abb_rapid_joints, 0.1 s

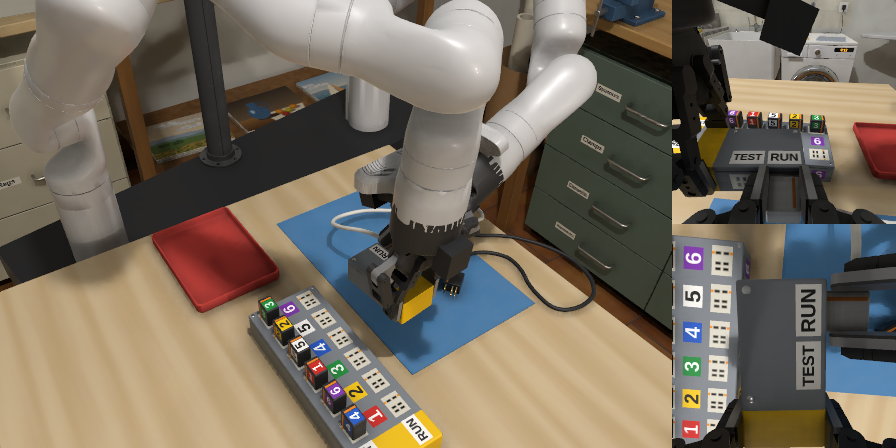R joints -2 50 -43 57 29 86 142, 612 -167 116, -8 1 -100, 9 100 1, 49. L joints -4 55 -38 87 -58 44 123, 545 -110 126, -7 -93 -37, -100 8 0, 24. Camera 920 -578 653, -56 52 -65, 68 73 0
T_ROB_R: MoveAbsJ [-2.1,49.9,-43.3,57.5,28.8,86.2,141.9], vmax, fine, tool0;
T_ROB_R: g_MoveTo 49.5;
T_ROB_L: MoveAbsJ [-4.2,54.8,-38.0,87.2,-58.1,43.6,122.5], vmax, fine, tool0;
T_ROB_L: g_MoveTo 23.8;

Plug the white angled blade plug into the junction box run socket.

T_ROB_R: MoveAbsJ [-1.4,50.6,-43.1,55.9,28.9,87.9,142.4], vmax, fine, tool0;
T_ROB_R: g_MoveTo 39.7;
T_ROB_L: MoveAbsJ [-4.8,54.3,-37.7,87.4,-57.5,44.1,122.3], vmax, fine, tool0;
T_ROB_L: g_MoveTo 0.0;
